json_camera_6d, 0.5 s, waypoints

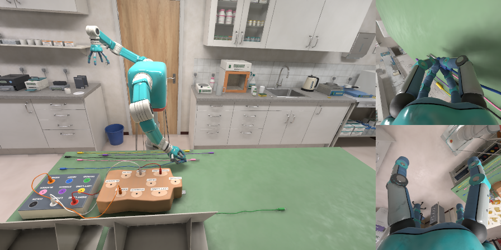R -692 -489 1348, -4 88 47, 9 47 -88, 126, tips 0 -73 123, 72 0 123, 0 72 123, -72 0 123. L -24 225 1128, 71 57 41, -40 81 -43, 3, tips 0 13 120, 5 0 122, 0 -4 121, -14 0 122. Base. Camera 1625, 5 -88 -47
{"right": {"position": [-0.692, -0.489, 1.348], "rotation": [0.995, -0.007, 0.101, 0.092, 0.468, -0.879], "gripper": 0.126, "thumb": [0.000, -0.073, 0.123], "index": [0.072, 0.000, 0.123], "middle": [0.000, 0.072, 0.123], "ring": [-0.072, 0.000, 0.123]}, "left": {"position": [-0.024, 0.225, 1.128], "rotation": [0.578, -0.146, -0.803, -0.399, 0.807, -0.434], "gripper": 0.003, "thumb": [0.000, 0.013, 0.120], "index": [0.005, 0.000, 0.122], "middle": [0.000, -0.004, 0.121], "ring": [-0.014, 0.000, 0.122]}, "base": [0.000, 0.000, 0.000]}

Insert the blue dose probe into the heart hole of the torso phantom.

{"right": {"position": [-0.692, -0.489, 1.348], "rotation": [0.995, -0.008, 0.100, 0.092, 0.468, -0.879], "gripper": 0.126, "thumb": [0.000, -0.073, 0.123], "index": [0.072, 0.000, 0.123], "middle": [0.000, 0.072, 0.123], "ring": [-0.072, 0.000, 0.123]}, "left": {"position": [-0.028, 0.199, 1.113], "rotation": [0.562, -0.132, -0.816, -0.385, 0.832, -0.399], "gripper": 0.000, "thumb": [0.000, -0.007, 0.107], "index": [-0.027, 0.000, 0.093], "middle": [0.000, 0.026, 0.093], "ring": [0.018, 0.000, 0.097]}, "base": [0.000, 0.000, 0.000]}
